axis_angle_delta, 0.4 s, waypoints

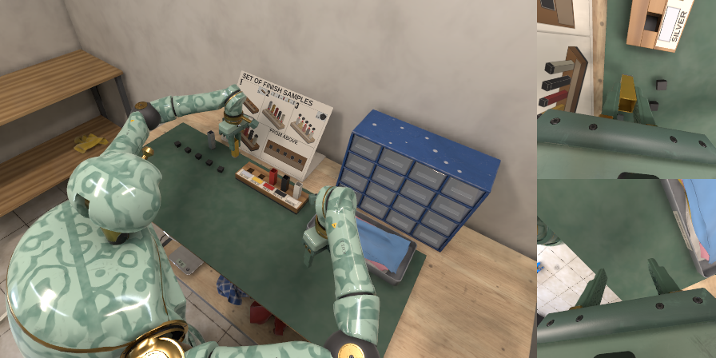R 505 -162 162, -1 0 -100, 100 0 -1, 66. L 556 408 94, 1 0 -100, -95 -30 -1, 20. Base. Camera 137 -433 884, 40 57 -72, 85 -53 5

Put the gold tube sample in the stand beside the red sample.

right position: 0.0 -0.1 0.0
left position: 1.4 -6.5 2.5; rotation: 0.05 0.04 1.00 1.6; gripper: 1.4
base: 0.0 0.0 0.0
